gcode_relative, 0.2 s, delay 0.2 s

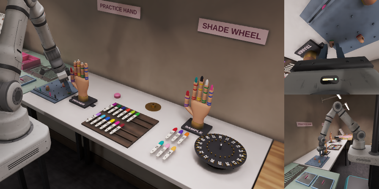R 506 184 842, 24 -14 -96, 52 85 0, 27. Base. Camera -358 -896 1558, 72 49 -49, 58 -82 4

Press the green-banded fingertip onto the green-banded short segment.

G91 G1 X0.7 Y-0.2 Z-0.7 A0.0 B0.0 C0.0 S0.0
